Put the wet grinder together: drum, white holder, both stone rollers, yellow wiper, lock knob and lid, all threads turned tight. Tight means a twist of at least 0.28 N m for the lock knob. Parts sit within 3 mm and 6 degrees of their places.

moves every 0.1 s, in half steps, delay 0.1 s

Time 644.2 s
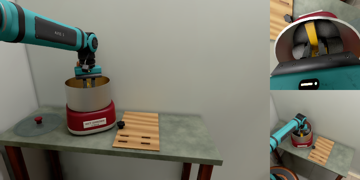C521 R449573428500600500408500461021

hold
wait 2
R500496500
hold
R500482500
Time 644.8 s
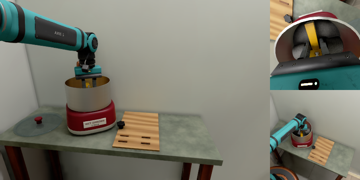C521 R449573428500600500408500461032

R499456497
R510424494503494504520
R526400490503484511500
R554404485508472518500
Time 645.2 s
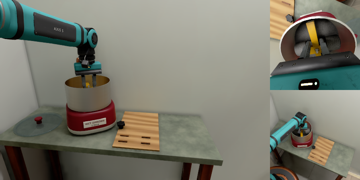C521 R449569428500600500408500461032

R582424477511462525500
R603456471515458527500
R614486468517456528500
R610520467519456527500
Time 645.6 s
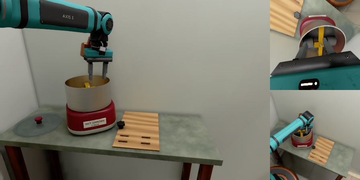C521 R462553425485599505419491442052

R596556471520456525500
R574586477523458524500
R553608484524460523500
R534620489526460524500
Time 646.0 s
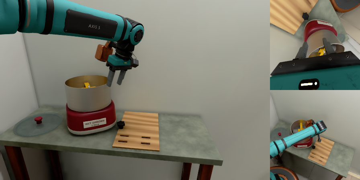C521 R479561420467594511440488421052

R517624494528460523500
R505622498528464520500
R498612499522474514500
R497592498514484508500
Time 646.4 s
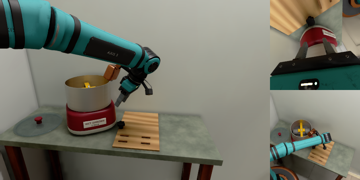C521 R484580419452586516460494409052

R497568498507492504500
R497542498
R498520499
R498506499
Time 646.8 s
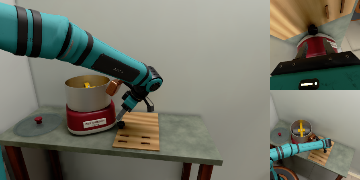C521 R484597419445582518469500405052

hold
hold
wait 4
R496496500
hold
